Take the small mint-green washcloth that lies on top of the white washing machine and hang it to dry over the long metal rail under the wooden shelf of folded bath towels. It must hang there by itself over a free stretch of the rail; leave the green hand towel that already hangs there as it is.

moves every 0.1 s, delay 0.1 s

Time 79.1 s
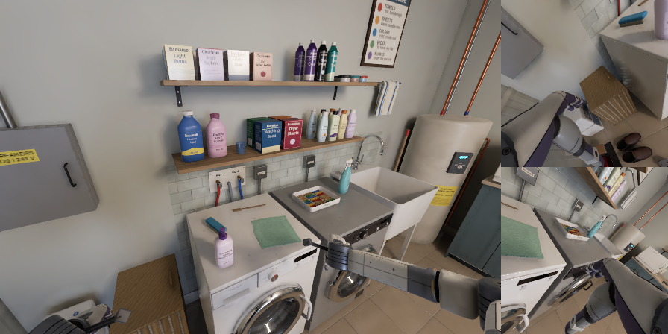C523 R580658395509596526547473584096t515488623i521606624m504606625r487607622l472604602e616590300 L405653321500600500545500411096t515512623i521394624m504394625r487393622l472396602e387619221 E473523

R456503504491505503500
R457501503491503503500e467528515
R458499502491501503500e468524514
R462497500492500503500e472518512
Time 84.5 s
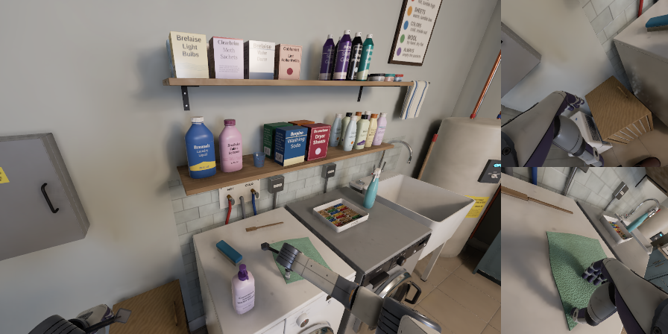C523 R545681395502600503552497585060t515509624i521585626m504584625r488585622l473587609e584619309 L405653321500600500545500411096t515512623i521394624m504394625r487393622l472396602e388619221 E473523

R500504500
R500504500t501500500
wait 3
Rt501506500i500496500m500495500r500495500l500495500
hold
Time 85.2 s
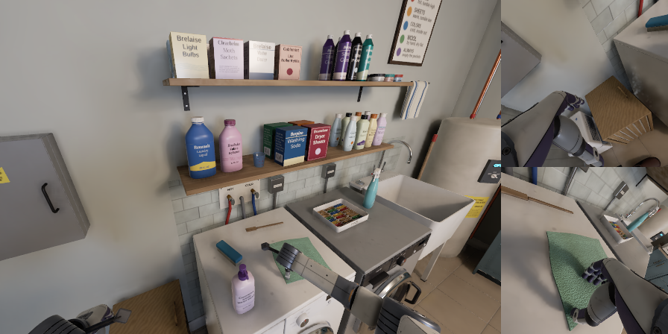C523 R545681396501600503552497585060t514509624i521584626m504584625r488585622l473586609e583619309 L405653321500600500545500411096t515512623i521394624m504394625r487393622l472396602e388619222 E473523

Ri500496500m500495500r500495500l500495500
R500505500t500505500i500495500m500495500r500495500l499495500
Rt500505501i500495500m500495500r500495500l499495500
Ri500495500m500495500r500495500l500495500
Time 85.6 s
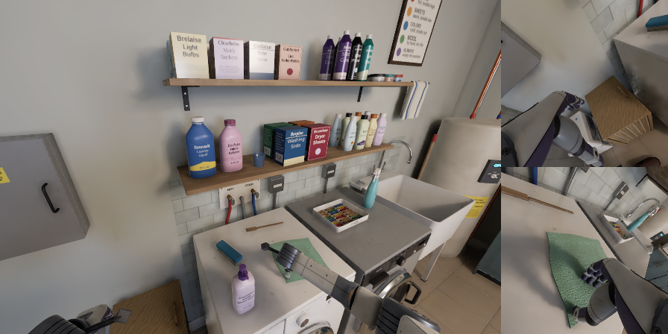C523 R545681396501600503552497585051t514512624i521578626m504577625r488577622l472578609e583619309 L405653321500600500545500411096t515512623i521394624m504394625r487393622l472396602e388619222 E473523

Rt501505500i500494500m500495500r500495500l500495500
R501504500i500494500m500495500r500495500l500495500
Rt501505500i500494500m500495500r500495500l500495500
R501505500t501506500i500493500m500495500r500495500l500495500
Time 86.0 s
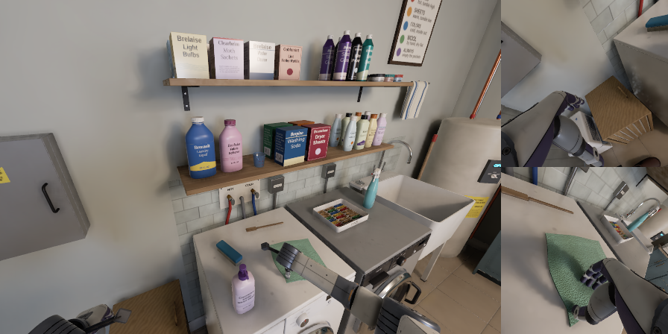C523 R545681396501600503552497585042t514514624i521571626m504572625r488571622l472572609e583619309 L405653321500600500545500411096t515512623i521394624m504394625r487393622l472396602e388619222 E473523

Ri500493500m500495500r500494500l500495500
Rt501507500i500493500m500495500r500494500l500495500
Ri500493499m500495500r500494500l500495500
Rt500507500i500492499m500495500r500494500l500495500
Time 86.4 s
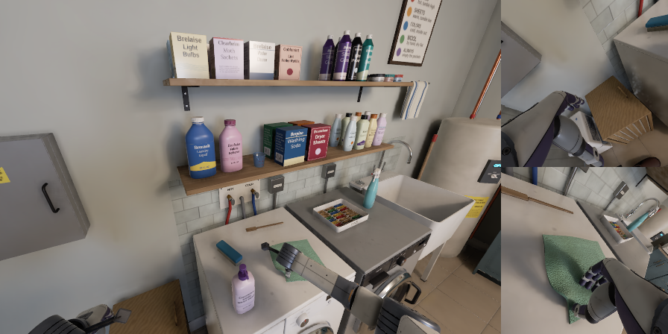C523 R545681396501600503552497585032t515518625i521564626m504565625r488564622l472566609e583619309 L405653321500600500545500411096t515512623i521394624m504394625r487393622l472396602e388619222 E473523

Rt500507500i500493500m500495500r500494500l500495500
Rt500508500i500495500m500495500r500494500l500495500
R501504499t500508500i500494500m500495500r500494500l500495500
Rt501508500i500493500m500495500r500494500l500495500
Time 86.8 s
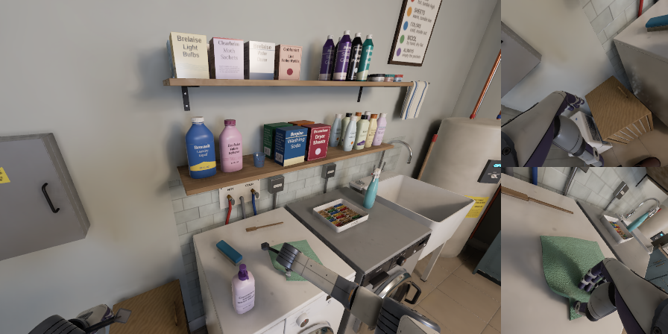C523 R545681396501600503552497585020t515523625i521557626m504560625r488556622l472560609e583619309 L405653321500600500545500411096t515512623i521394624m504394625r487393622l472396602e388619222 E473523

R501505500t500509500i500494500m500495500r500494500l500495500
Rt500509499i500492498m500495499r500494499l500495500
Rt500509499m500494499r500494499l500495500
Rt500509499m500495500l500495500
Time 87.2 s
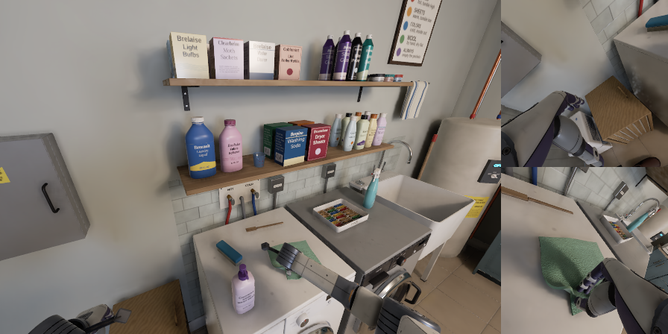C523 R545681396501600503552497585008t515529625i521549625m504555625r487551622l472554609e583619309 L405653321500600500545500411096t515512623i521394624m504394625r487393622l472396602e388619222 E473523

R500504500t500504499m500495500l500495500
Rt500502499m500495500
R500505500t500505499i500501500m500499499
Rt501519495i499495498m501497498
Rt503532488i498488495m501494496
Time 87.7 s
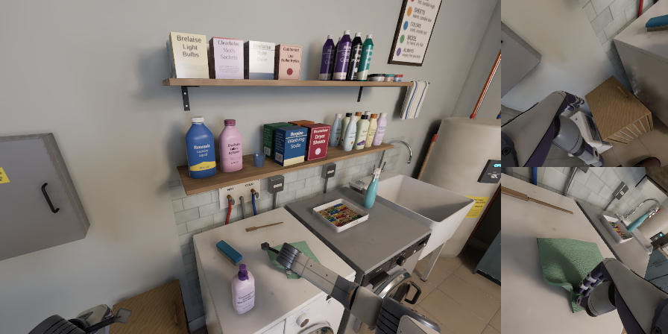C523 R545681396502600503552496585003t516532625i521548625m504551625r487548622l472549609e583619309 L405653321500600500545500411096t515512623i521394624m504394625r487393622l472396602e388619222 E473523

Rt504538481i498483491m501490494
Rt504532483i498482491
Rt506528485m500492496
hold
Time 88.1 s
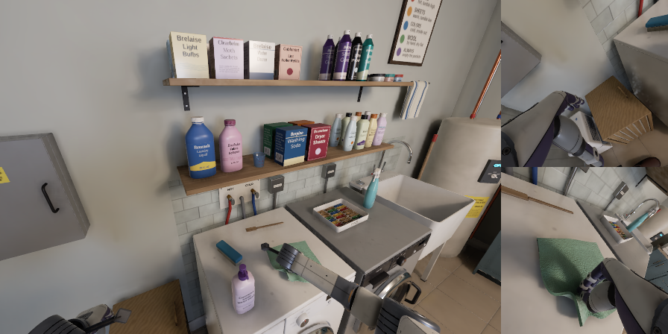C523 R545682396502600503552496585000t514544622i521548625m505548624r488547621l472548609e583619309 L405653321500600500545500411096t515512623i521394624m504394625r487393622l472396602e388619221 E473523

hold
Rt506528485i497480490m502492496
R500503499
R500501499
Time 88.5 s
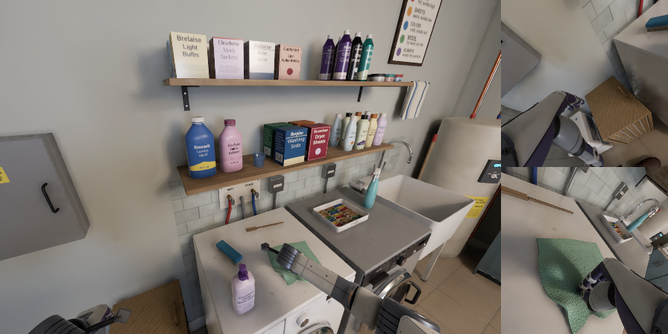C523 R545682396502600503552496585000t513546621i521548625m504547624r488547621l472548609e583619309 L405653321500600500545500411096t515512623i521394624m504394625r487393622l472396602e388619222 E473523

R500493500m500491496 L501500500
R500483500 L502500499
R500474500500499500500 L502500498
R499468500t506528485 L503500497
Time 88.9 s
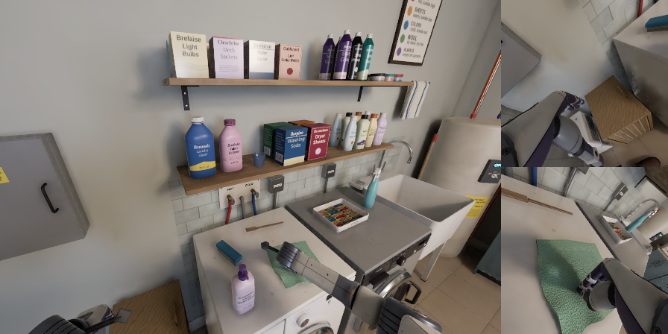C523 R545679395502600503552496585000t513546621i522548625m503546624r488547621l472548609e584618309 L405653321500600500545500411096t515512623i521394624m504394625r487393622l472396602e388619221 E473523

R498462499501498500500 L503500497
R496457498502496501500 L504500497
R494451497504492501500t504510496i498492497m502499499r500504500l500504500e518483503 L504499497
R492446496506490501500t504507497i499494497m502500499e520480503 L505499497
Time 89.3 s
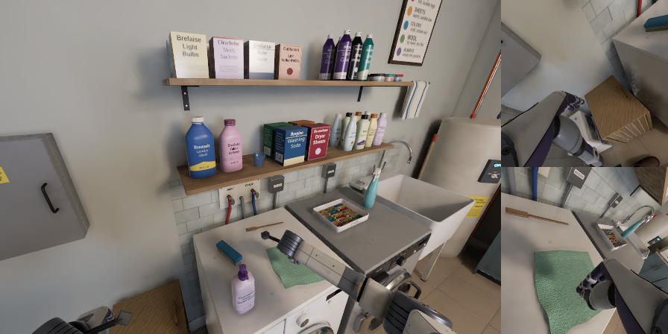C523 R543661395501600505548495587000t513547622i522548625m502547624r488547621l472549609e591613310 L407653319500600500545500411096t515512623i521394624m504394625r487393622l472396602e388619220 E473523

R491444495506489501500t504511496i499492497l500504500e518480503 L505499496
R490445495506489501500t503516492i499489495m500497497e516481503 L506500496500501500500
R489445495506489501500t502507496i499495497m500499499e514481504 L506500495
R487446493507488502500t501499499i500498499m500501500 L507500495
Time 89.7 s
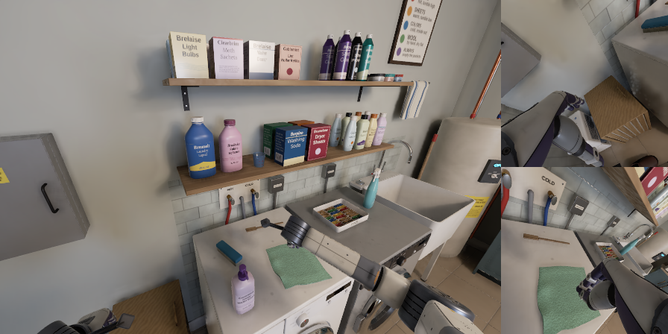C523 R539638393498599514534487593000t514547622i522550626m503548624r488551621l472553609e598605312 L409652318500600500545500411096t515512623i521394624m504394625r487393622l472396602e388620220 E473523

R484448492508486502500t500496501i500499500m500502501 L507500495
R482448491509484502500i500499500 L508499494
R480452490509483502500 L508499494
R479458489509483502500 L508499494
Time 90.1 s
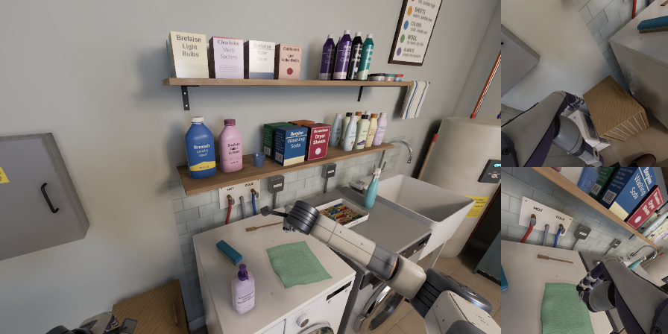C523 R533617390492597525516476596000t514543622i522551626m503550625r488551621l472553609e602598312 L412652315500600500545500411096t515512623i521394624m504394625r487393622l472396602e389620218 E473523

R478462489509483502500 L508500494500501499500
R478465489510484502500t501500499e510487499 L508500494
R478468489510483503500m500499500 L508499494
R478471488509483502500 L508499494
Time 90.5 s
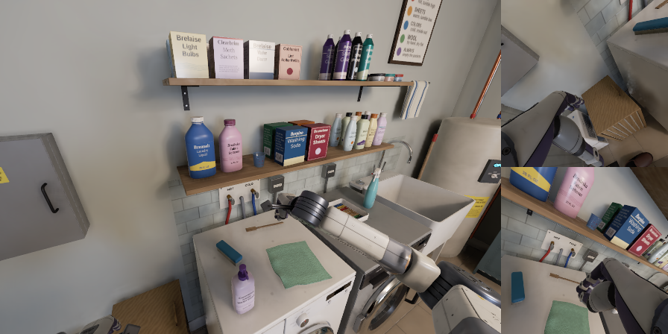C523 R523601386483592535494463593000t513541622i522549625m503551625r488551621l472553609e605593312 L415652313501600500544500410096t515512623i521394624m504394625r487393622l472396602e389621217 E473523

R478474488509483502500 L507500494
R477476489510484502500t501501500 L506500495
R477478489510483503500 L505500496
R477479489509483503500 L505499496500501500500
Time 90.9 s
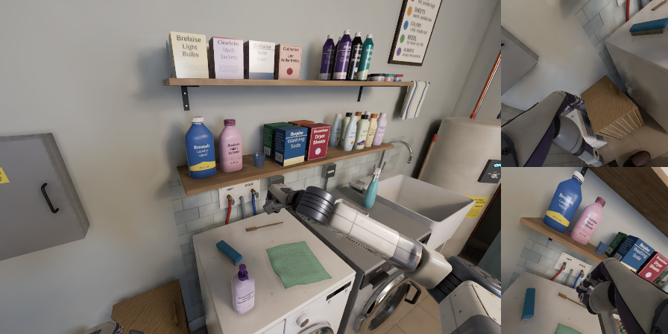C523 R513590381471586542473451583000t513541622i522548625m503550625r488551621l472553609e607591312 L418651311501600500544500410096t515512623i521394624m504394625r487393622l472396602e390622216 E473523

R477480488509483502500 L505499496
R477481488510484502500 L505500497
R477482489510484502500 L504500497
R476482489509483502500 L504500498
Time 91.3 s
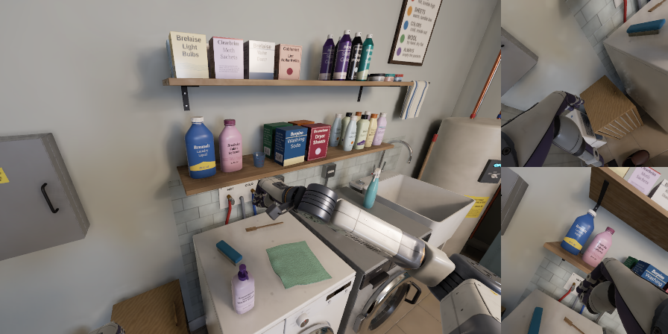C523 R503582376459579545457440567000t513541622i522548625m503550625r488551621l472553609e607590313 L420651309501600500543500410096t515512623i521394624m504394625r487393622l472396602e390622216 E473523

R477482489509484502500 L503500498
R478483490508485502500 L502500498
R483487492506488502500 L502499498
R489491495504492502500
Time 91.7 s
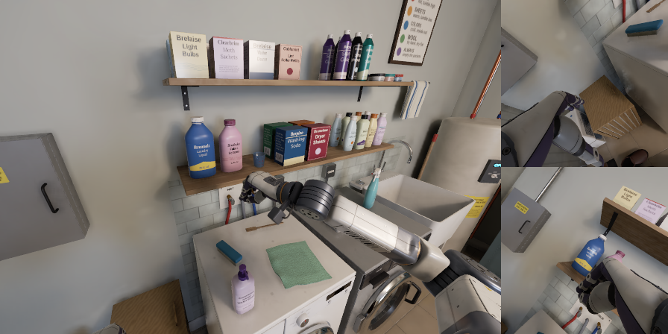C523 R494574372447573544445432549000t513541622i522548625m503550625r488551621l472553609e605589315 L421651308501600500543500410096t515512623i521394624m504394625r487393622l472396602e390623215 E473523

R495496497
R498499499
hold
L500500500
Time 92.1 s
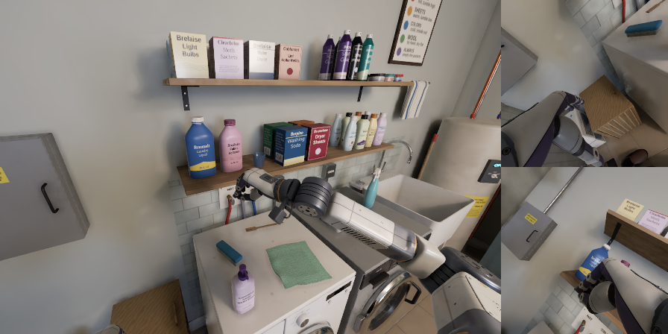C523 R492572371444571543444430544000t513541622i522548625m503550625r488551621l472553609e604589316 L421651308501600500543500410096t515512623i521394624m504394625r487393622l472396602e390623215 E473523

Ri501502501m500499499
R503502501499502500500t501499500i501504501m500501500r500502501l500502500
R507506502498504499500t501492501i502511502m500508501r500509501l499509501
R512512504495508499500t501484501i500517501m500512501r500517501l499512500
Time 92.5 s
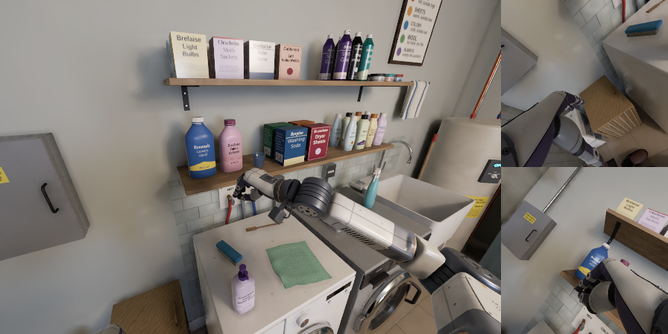C523 R493574371446572543445431547000t514539623i523553626m503552626r488553622l472556610e605589315 L421651308501600500543500410096t515512623i521394624m504394625r487393622l472396602e390623215 E473523

R517517506493513498500t500484501i500517501m501514500r500514500l500514500
R521520507491516498500t500489501i499513500m501512499
R521521507491516498500i499505499m501508500r500505499l501507500
R521521508490517498500t501499501
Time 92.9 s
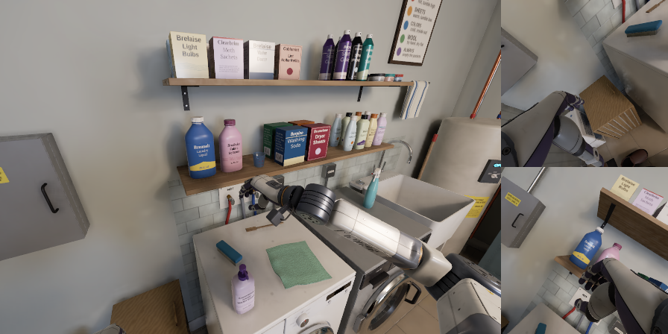C523 R501581374456578544455438564030t514523624i522570627m504567625r487568622l472570610e606591312 L421651308501600500543500410096t515512623i521394624m504394625r487393622l472396602e390623215 E473523

R521521508490517498500i499500499m500502500r500502500
R521521507490517498500t501501500i499500499
R520520507490517497500
R520519508490517497500
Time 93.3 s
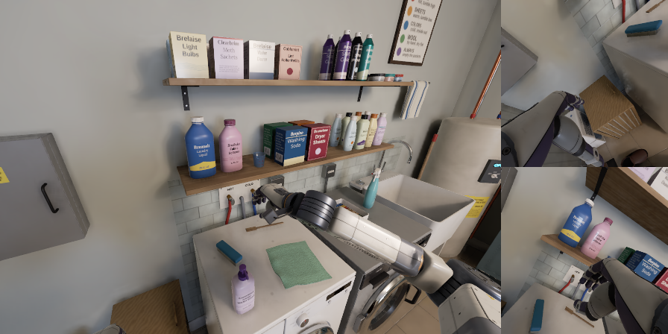C523 R509589377467584542469448580031t515524624i521570625m504569625r487570622l473572610e606593311 L421651308501600500543500410096t515512623i521394624m504394625r487393622l472396602e390623215 E473523

R520520508490517497500
R520520508490517498500e495503503
R519519508491517498500
R520520508491517497500
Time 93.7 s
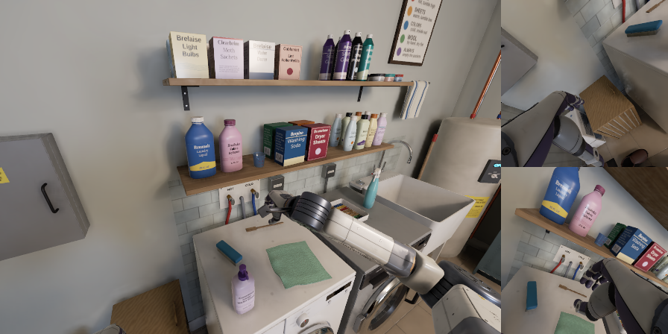C523 R519599380481591536491462592030t515524624i521570625m504569625r487570622l473572610e603595313 L421651308501600500543500410096t515512623i521394624m504394625r487393622l472396602e390623215 E473523

R520521507490516497500
R521520508490517498500
R521520509490517498500
R521521509490517498500
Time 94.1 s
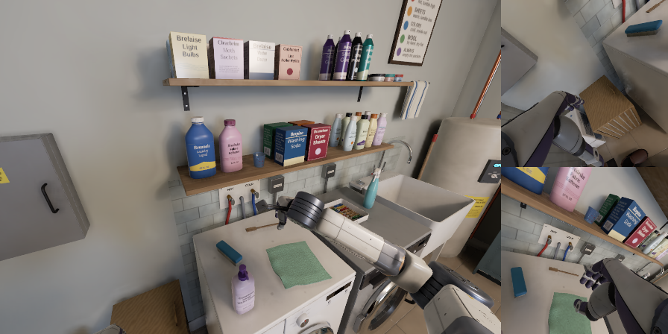C523 R528607383491596526513476596030t515524624i521570625m504569625r487570622l473572610e600598314 L421651308501600500543500410096t515512623i521394624m504394625r487393622l472396602e390623215 E473523

R521523509490517498500
R522527509490517497500
R522533509490517497500
R521539509491515498500
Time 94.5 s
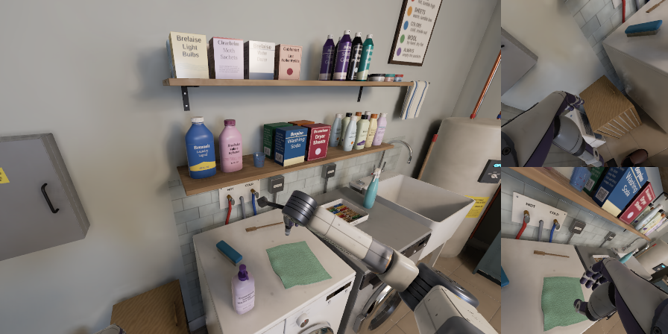C523 R537618386498599513535489593030t515524624i521570625m504569625r487570622l473572610e596601315 L421651308501600500543500410096t515512623i521394624m504394625r487393622l472396602e390623215 E473523

R520548508492514498500e496511496
R516553506494511498500e497512494
R510556503497507499500e497515491
R504556501499503500500e497516489 L500500500
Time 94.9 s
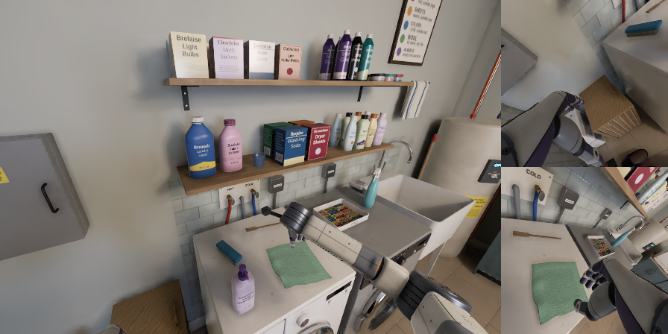C523 R543636388502600504549496587030t515524624i521570625m504569625r487570622l473572610e595604314 L421651308501600500543500410096t515512623i521394624m504394625r487393622l472396602e390623215 E473523

R501554501e496516490
R500545500
R500533500
R500519500500500500500
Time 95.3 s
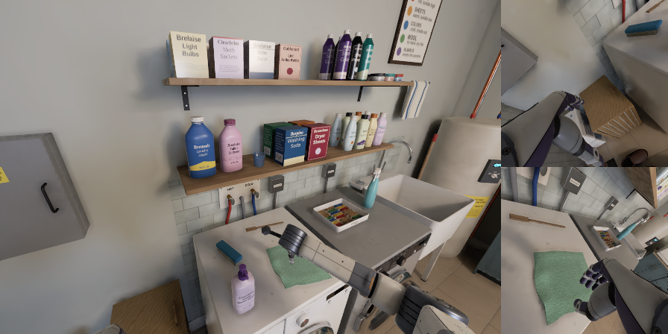C523 R544656389502600503550496586030t515524624i521570625m504569625r487570622l473572610e594611310 L421651308501600500543500410096t515512623i521394624m504394625r487393622l472396602e390623215 E473523

R500508500
hold
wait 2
R500501500t500498500i500502500m500502500r500502500l500502500
R498510501t500486500i500513500m500514500r500512500l500514500
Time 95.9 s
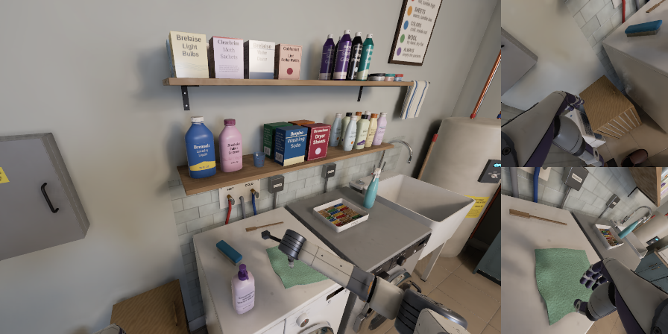C523 R544660389502600503550496586030t515524624i521570625m504569625r487570622l473572610e593612309 L421651308501600500543500410096t515512623i521394624m504394625r487393622l472396602e390623216 E473523

R497521502t500485500i500514500m500515500r500512500l500513500
R496530502i500511500r500512500
R496534502500499500500t500495500l500504499
R497531501m500501500
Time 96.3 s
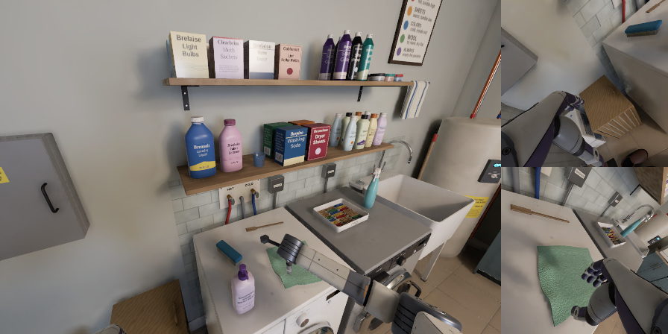C523 R543667389502600503550496586058t515511624i521583625m504584625r487582622l473584610e590615308 L421651308501600500543500410096t515512623i521394624m504394625r487393622l472396602e390623216 E473523

R499524500
R500518500
R500515500
R500509500
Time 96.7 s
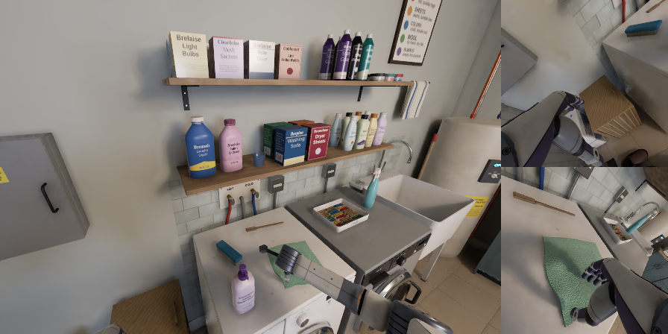C523 R542679390502600503549496587060t515509624i521584625m504585625r487585622l473587609e587619306 L421651308501600500543500410096t515512623i521394624m504394625r487393622l472396602e390623215 E473523

hold
hold
R500500500
R500502500
R500504500
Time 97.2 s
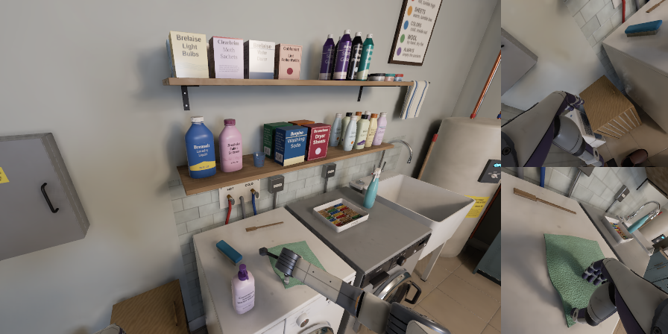C523 R542680389502600503549496587060t515509624i521584625m504585625r487585622l473587609e586619306 L421651308501600500543500410096t515512623i521394624m504394625r487393622l472396602e390623215 E473523

R500505500
R500505500
R500505500
hold
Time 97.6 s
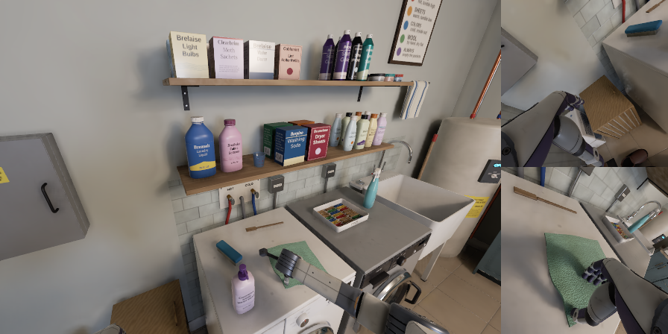C523 R542681390501600503549496587060t514509624i521584625m504585625r487585622l473587609e586620306 L421651308501600500543500410096t515512623i521394624m504394625r487393622l472396602e390623216 E473523

Rt501501500
hold
Rt502501500
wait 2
Rt501513500i500488500m500488500r500488500l500487500
hold
Ri500488500m500488500r500488500l500488500
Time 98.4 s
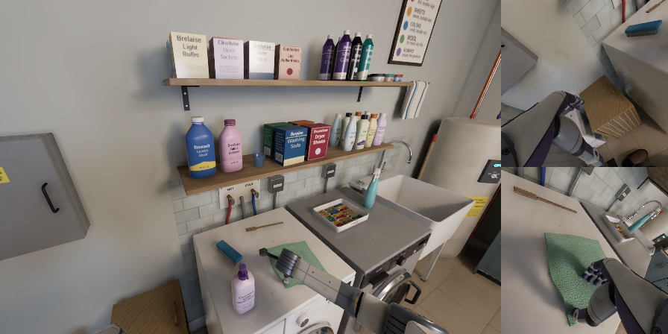C523 R542681390501600503549497587051t514512624i521579625m504579626r487579622l473580609e586620307 L421651308501600500543500410096t515512623i521394624m504394625r487393622l472396602e390623216 E473523

R501505500t501510500i500495500
Rt501503500i500495500m500495500r500496500l500497500
Rt501503500
Rt500504500
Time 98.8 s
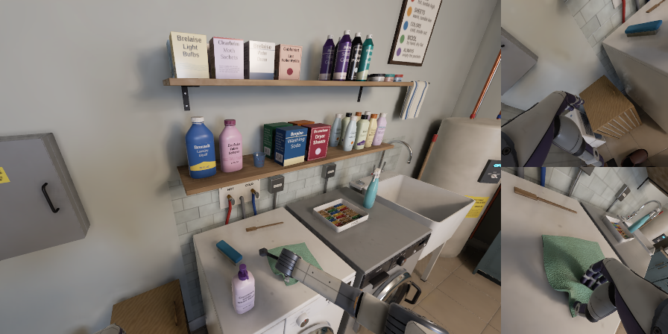C523 R542681390501600503549497587035t515521624i521571625m504571625r487571622l473572609e586620307 L421651308501600500543500410096t515512623i521394624m504394625r487393622l472396602e390623216 E473523

hold
Rt501505499i500497499m500498499r500495500l500495500
Rt502518496i499490498m500494499r500493500l500493500
Rt503528491i499485495m500491497
Rt502523493i499488497m500493498r500496500
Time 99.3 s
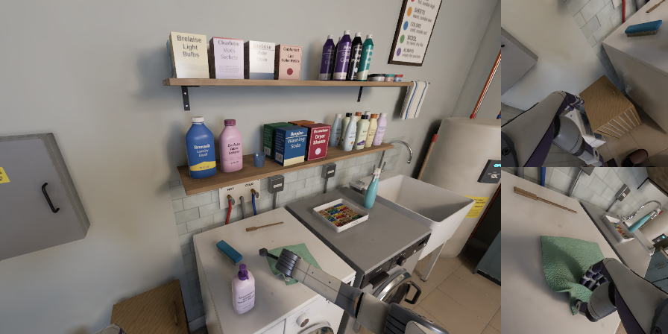C523 R542682390501600503549496587018t516531622i521563624m504565625r487564622l473566609e586620306 L421651308501600500543500410096t515512623i521394624m504394625r487393622l472396602e390623216 E473523

Rt501508498i500494499m500496499r500496500l500496500
Rt500499501i500498501m500498501r500496500l500496500
Rt499497502i501499501r500496500l500496500
Rt499496502m500499501r500496499l500496500
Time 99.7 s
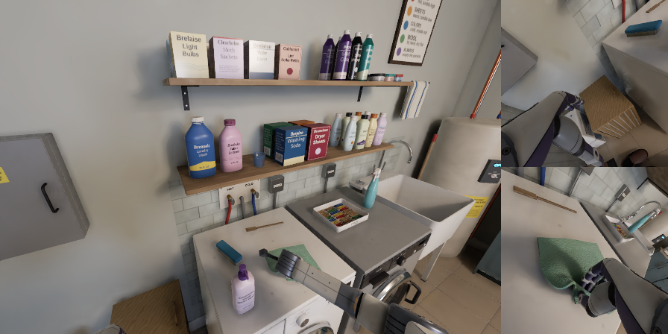C523 R542682390502600504549496587005t517539621i520558624m504561624r487560622l473561609e586620306 L421651308501600500543500410096t515512623i521394624m504394625r487393622l472396602e390623216 E473523

Rt499496502i500500501
Rt499495502r500497500
Rl500498500
Rt499497501m500499500r500497500
